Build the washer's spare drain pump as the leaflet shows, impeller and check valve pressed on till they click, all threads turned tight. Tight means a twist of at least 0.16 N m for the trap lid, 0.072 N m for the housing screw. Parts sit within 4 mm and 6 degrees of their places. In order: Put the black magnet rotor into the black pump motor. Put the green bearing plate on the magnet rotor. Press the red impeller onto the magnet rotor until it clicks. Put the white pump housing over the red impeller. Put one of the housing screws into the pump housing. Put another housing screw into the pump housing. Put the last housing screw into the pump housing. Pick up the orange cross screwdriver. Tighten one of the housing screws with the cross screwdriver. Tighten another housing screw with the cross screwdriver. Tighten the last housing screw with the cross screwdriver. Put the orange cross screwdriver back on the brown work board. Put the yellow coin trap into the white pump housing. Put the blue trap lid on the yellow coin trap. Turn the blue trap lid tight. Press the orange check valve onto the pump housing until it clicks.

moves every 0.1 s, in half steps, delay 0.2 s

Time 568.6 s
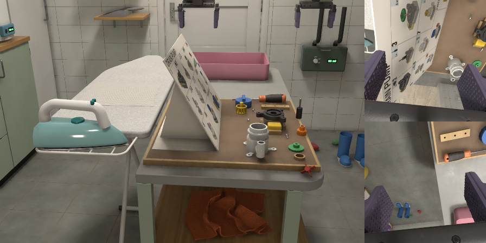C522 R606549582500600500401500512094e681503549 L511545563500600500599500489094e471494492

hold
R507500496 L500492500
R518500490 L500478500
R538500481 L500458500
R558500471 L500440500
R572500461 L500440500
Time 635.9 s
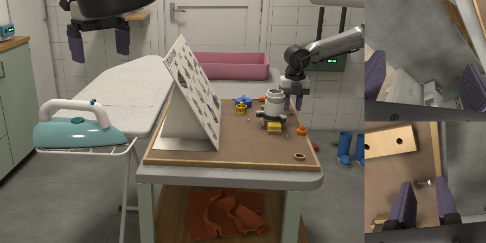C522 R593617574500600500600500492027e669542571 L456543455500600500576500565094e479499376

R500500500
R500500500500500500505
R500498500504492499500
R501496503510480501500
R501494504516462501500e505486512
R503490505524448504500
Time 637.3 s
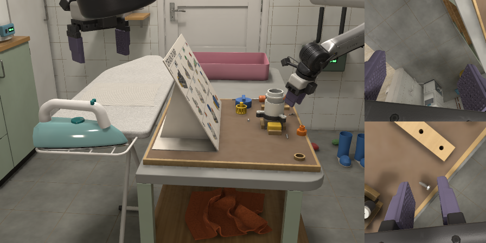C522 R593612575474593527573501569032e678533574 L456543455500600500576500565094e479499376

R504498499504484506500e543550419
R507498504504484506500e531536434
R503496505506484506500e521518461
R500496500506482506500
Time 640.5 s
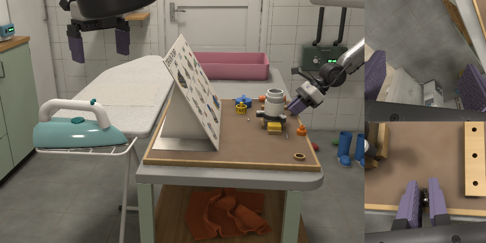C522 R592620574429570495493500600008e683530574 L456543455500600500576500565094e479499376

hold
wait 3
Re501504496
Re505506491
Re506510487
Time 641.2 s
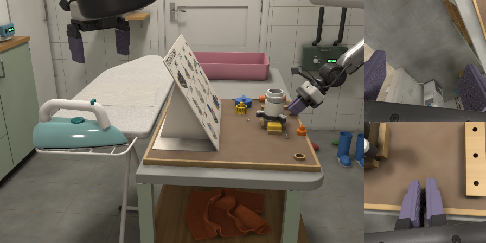C522 R592620574429570495493500600008e683530574 L456543455500600500576500565094e479499376

Re509512486
Re510514482
R500494500e513508485
R501484498500498500500e513498494
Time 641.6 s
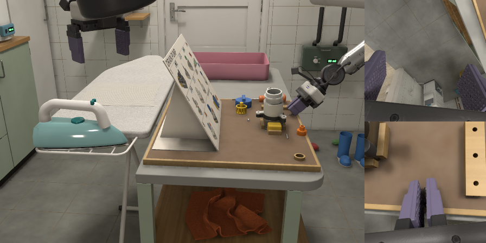C522 R592620574429570495493500600008e685532571 L456543455500600500576500565094e479499376

R499472497502486494500e501478517
R499468496502470488500e488462536
R498476493505452483500e473462544
R500486487507438477500
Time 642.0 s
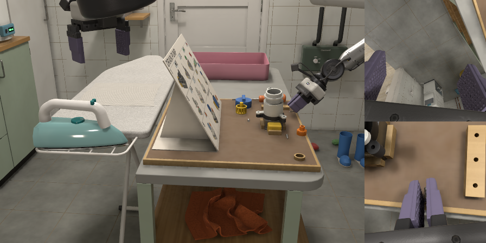C522 R592615573433573489483499598008e685528574 L457543455500600500576500565094e479499376

R499492485510432476500
R500496487514428475500
R501496490518426476500
R501494492521426480500
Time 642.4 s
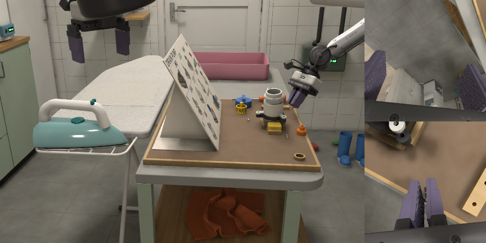C522 R592613570458585468438499578008e677525581 L456543455500600500576500565094e479499376

R500494494524428483500
R499494496526428485500
R499494496526428490500
R499494497527428494500
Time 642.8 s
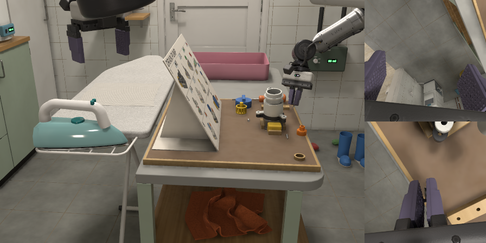C522 R592612569488594469406499534008e667524585 L456543455500600500576500565094e479499376

R497494497528428498500e465490516
R494494498528428503500
R492494499529428507500
R492492498529428509500
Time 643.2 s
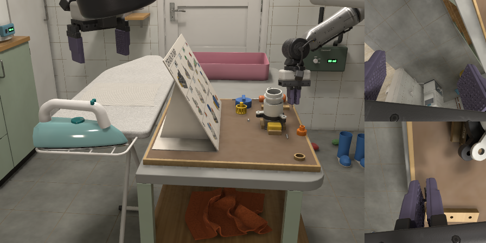C522 R592611568501599487402499479008e660522588 L456543455500600500576500565094e479499376

R490492497525428512500
R489492496522428516500
R489492494520428521500
R489492494517428524500
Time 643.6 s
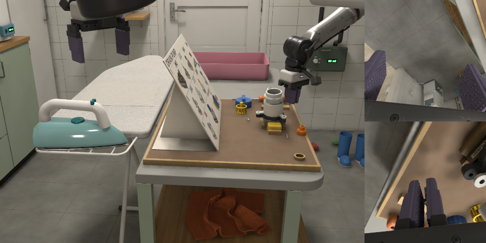C522 R590609568493600506427499431008e658521589 L456543455500600500576500565094e479499376

R487492494513430525500
R486490491510430526500
R487490489508428528500e514472509
R489490488503428528500
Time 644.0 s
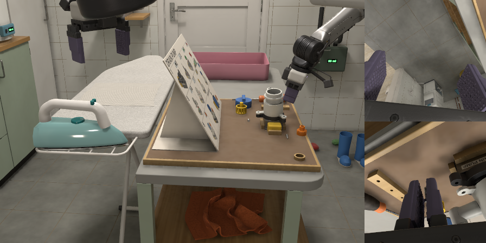C522 R587607567474596508467498406008e662518590 L456543455500600500576500565094e479499376

R489490488499428529500
R490492486495430528500
R487498483495440523500
R485506482495454517500
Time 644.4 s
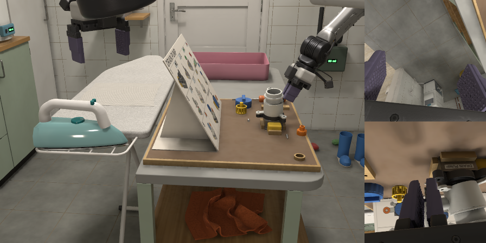C522 R585605563452587486527499404008e662509593 L457543455500600500576500565094e479499376

R487512483497474510500
R489512488499488504500
R497508491
hold
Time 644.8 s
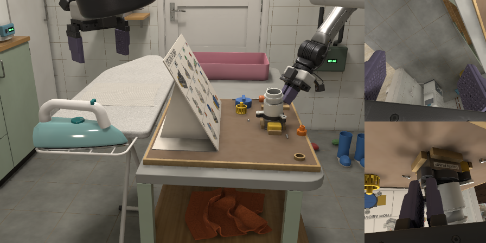C522 R582607560450582472548500412008e652506596 L456543455500600500576500565094e479499376

hold
hold
R500498500 L515504507500504500496
R501496503 L533510515500508500500
R506492508 L559520525502516501500
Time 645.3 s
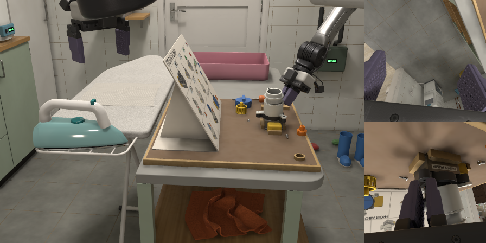C522 R582607560450582472548500413008e652507596 L457543455500600500576500564094e479499376

R510488514501500498500 L579528536502522501500
R517486518504500493500 L595534543502524501500
R520486521506502489500 L602534548504526501500
R523490520506506489500e498470508 L604534548504528501500
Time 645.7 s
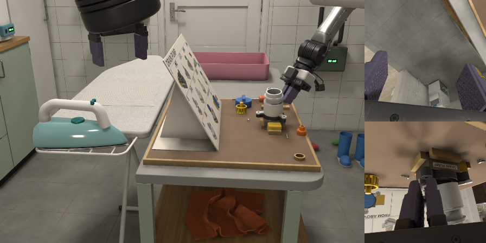C522 R583605562451583473548500412008e652502597 L471548461499600501584500554090e479509381

R524494516506510489500e507480504 L604536550502528501500e508582561
R523498514504516489500e527498496 L600536555502528501500e505572571
R524500510503522490500e543512491 L596534560504528501500e502560580
R525502506502524492500e549518486 L595534564504526499500e496550591
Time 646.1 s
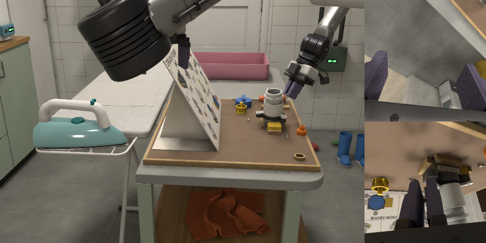C522 R588603566456587479543500410008e655499598 L493556472498600503593500536090e480526394

R525502506502526492500 L594536566503526499500e502550597
R523500507502526494500 L592536567503528499500e508546601
R523500507502524494500 L594536568503528499500e517546604
R523502505502524494500 L594536568503528499500e518538607
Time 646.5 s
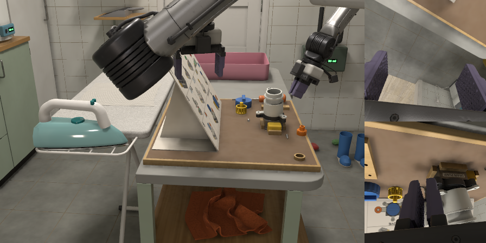C522 R594604567459590488526499403008e665502595 L513563487499600506599500516090e481537414

R522502505502522494500e534514486 L592536567503528499500e528536603
R516502503502516494500e528514486 L588536572504528499500
R511500504501512496500e520510490 L587534576504528499500
R506500502e513506494 L584534579503528499500
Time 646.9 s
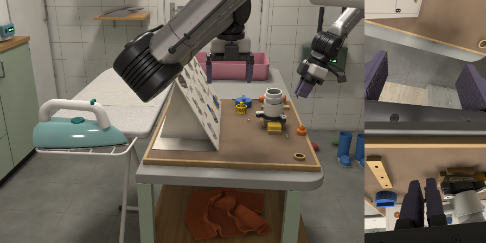C522 R598604569462592496509500400008e672505592 L533571502501600508600500495090e487546437

L579534582503526499500
L576534585504526499500
L574534583504526499500
L567534574503524499500
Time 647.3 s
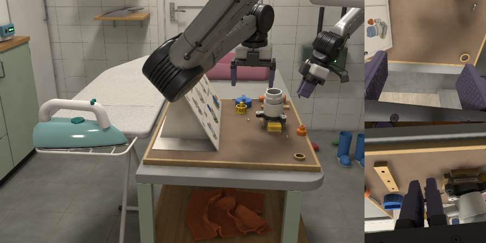C522 R599604569463593498505500400008e673506591 L551579519503600510597500475090e499551457

L554534559503520499500
L534528538503512499500
L515518519501506498500
L502510507
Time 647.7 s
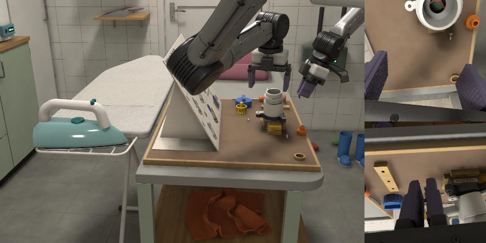C522 R599604569463593498506500400008e673506591 L564586534504599511591500459090e508552470

hold
L500500500
hold
L500500500500500500484
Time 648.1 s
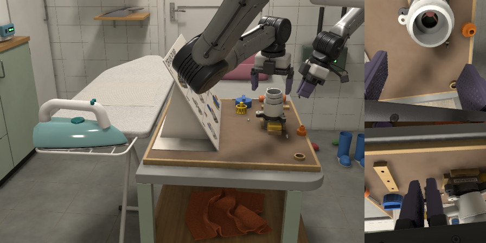C522 R599604569462593498506500400008e673506591 L565588536505599511590500457090e509552470

L502502507
L506504514
L514508530
L517514539502498501500
L517518539
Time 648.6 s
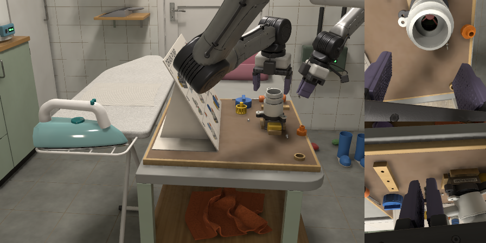C522 R599604569462593498506500400008e673506591 L566589538505599511590500457074e511552473

L515524532501498498500
L510532522
L506538513
L504538508
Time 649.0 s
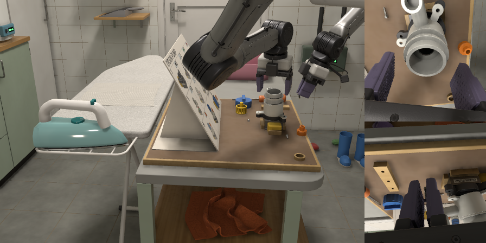C522 R599604569462593498506500400008e673506591 L570593546506599511591499459074e517552477

L503534505
L501526503
L500516500
L500508500
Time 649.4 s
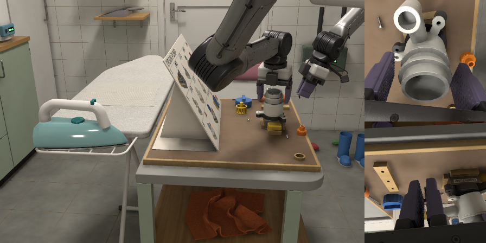C522 R599604569462593498506500400008e673506591 L570601548506599511591499459074e519554477

hold
hold
L500498500500500500460
L500498500500500500460
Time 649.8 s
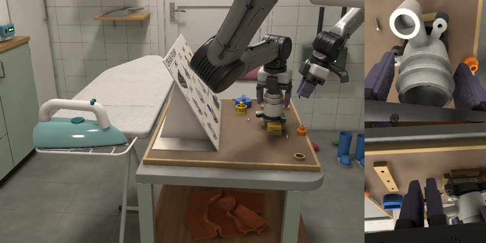C522 R599604569462593498506500400008e673506591 L570603548506599511591499459074e519554477

L500500500500500500460
hold
hold
L500500500500500500460
L500500500500500500490
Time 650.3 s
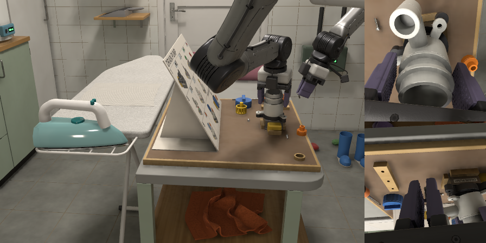C522 R599604569462593498506500400008e673506591 L570603548506599511591499459062e519554477

L500500500500500500490
L500500500500500500490
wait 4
L500498500
L501496503497502501500
L503494505495504503500
L504494508492508504500
L504496508489510507500
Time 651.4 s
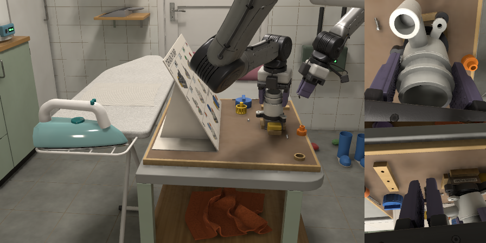C522 R599604569462593498506500400008e673506591 L570602548505599510591500458061e520553478

L502498507489510507500
L504498506492508506500
L501500503494504504500
L501498503497502501500
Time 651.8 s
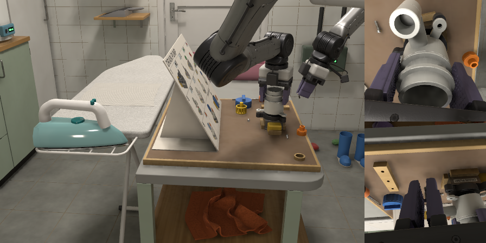C522 R599604569462593498506500400008e673506591 L571602550501600503588500452061e522551483

hold
hold
hold
hold
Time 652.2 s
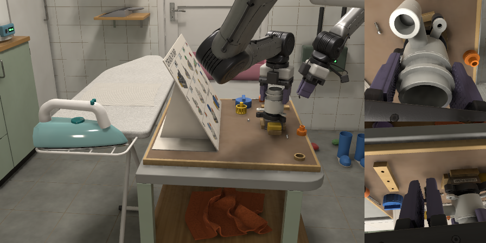C522 R599604569462593498506500400008e673506591 L571601550500600501587500450061e523550484

L500506500
L500510500
L500512500
L500510500
L500506500
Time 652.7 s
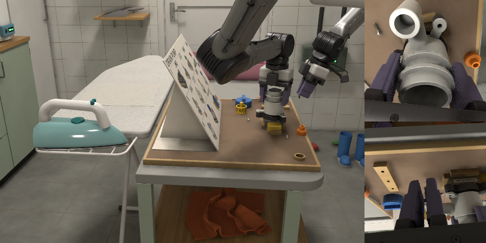C522 R599604569462593498506500400008e673506591 L571603550500600501587500450061e523551484

hold
hold
hold
L500502500
L500500500
L501500498500500500512
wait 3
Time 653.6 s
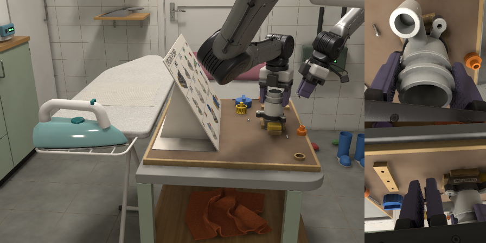C522 R599604569462593498506500400008e673506591 L572604550500600501587500450061e523551483

hold
hold
L500498500
L500490500
L498478499500500500517
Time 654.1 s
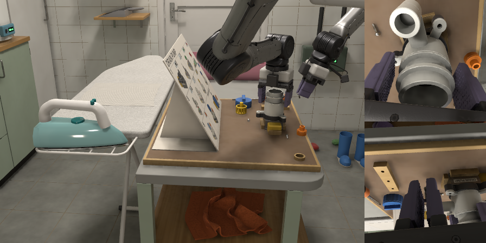C522 R599604569462593498506500400008e673506591 L572603550500600501587500450073e523551483

L497460497e482488505
L494450492
L493454489
L494466487
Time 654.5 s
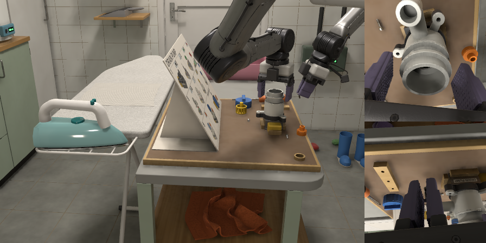C522 R599604569462593498506500400008e673506591 L571596549500600501587500450086e520549484

L496482492
hold
hold
hold
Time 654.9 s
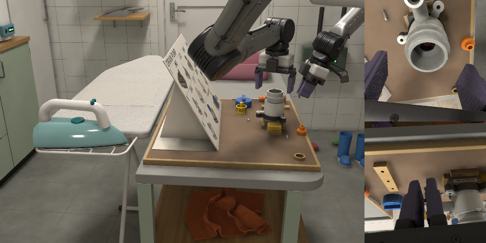C522 R599604569462593498506500400008e673506591 L570591547500600501587500450090e518548484

L504492487500494500460
L507482471500488500460
L515478446500480500460
R498500499 L522480425500474500460
R493500496499498502500 L525500416500468500464
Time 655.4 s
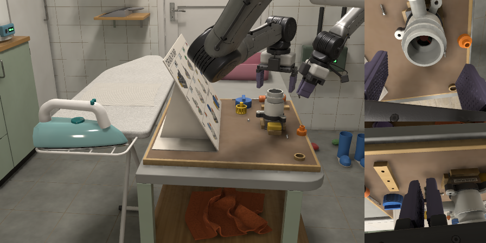C522 R599604569462593498506500400008e673506591 L571589543500600501590500456080e517551480

R484500491498494506500 L524528419497466501500
R472500483498488514500 L519562433497464501500
R463500478498486518500 L515584446498464499500
R456502473497484522500 L511590459500470500500
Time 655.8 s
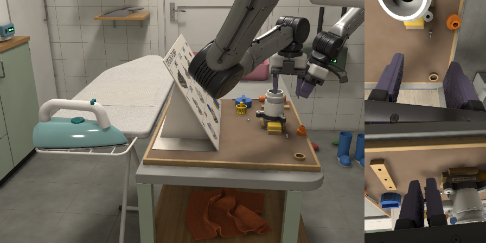C522 R597604568460591496509499400008e672507591 L576591526500600501598500479044e520559467

R454502473497482522500 L507582471500476500500
R459504478497486516500 L505558483500484500500e510512476
R466508483498490512500 L503534490500492500500
R475512488 L498514499
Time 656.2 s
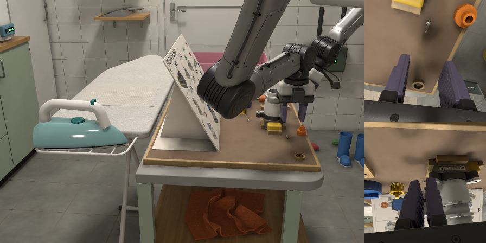C522 R588604562447584488521500402008e668512590 L579609518500600500600500500040e524564457

R483512488 L500504500
R489510494
R492508498
hold
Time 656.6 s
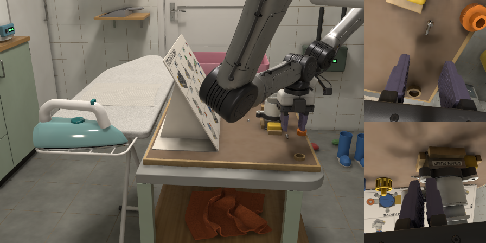C522 R583607559444582486524500403008e665516590 L579612517500600500600500502040e524564457

hold
L500500500
hold
hold
R501502498
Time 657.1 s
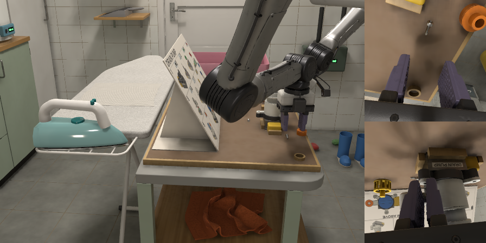C522 R582607559444582486524500403008e665516590 L579612517500600500600500502040e524564457

R501504498
R500508500
R500510500
R500512500e504512493
R500512500e507514492
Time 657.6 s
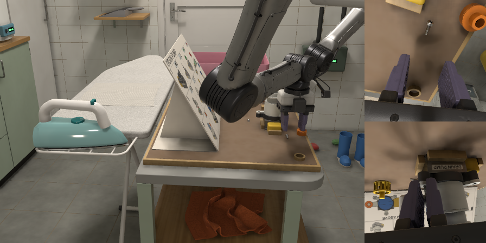C522 R582609559444582486524500403008e664517589 L579612517500600500600500502040e524564457

R502500501e499494504
hold
hold
hold
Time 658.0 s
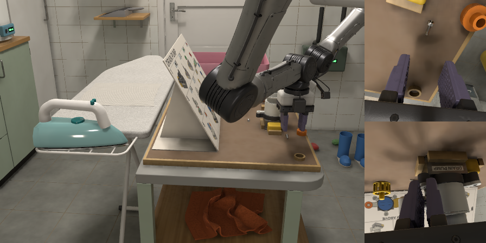C522 R582609559444582486524500403008e665517589 L579612517500600500600500502040e524564457

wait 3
R500502500
R500504500
hold
hold
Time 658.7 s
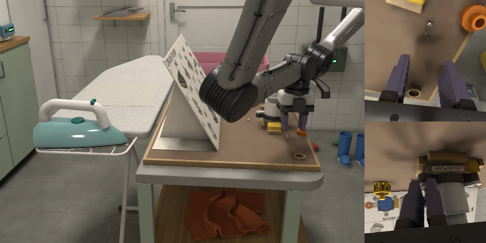C522 R582609559444582486524500403008e664518589 L579612517500600500600500502040e524564457

hold
R502504501
hold
R501504498
hold
R498504499
R499504502
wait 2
R503504503
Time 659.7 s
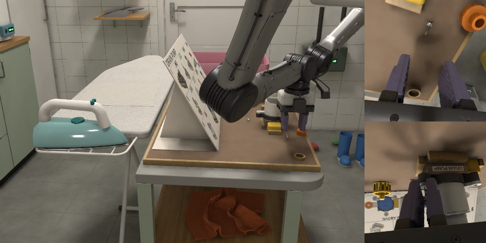C522 R582609559444582486524500403008e664518589 L579612517500600500600500502040e524564457

R505504504
R506504502
R508504501
hold
R507504498
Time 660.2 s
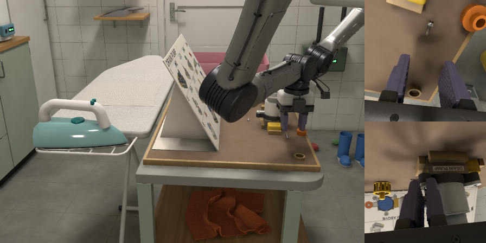C522 R582609559444581486524500403008e665518589 L579612517500600500600500502040e524564457

R506504496
R506506494
R502504494
R499504497
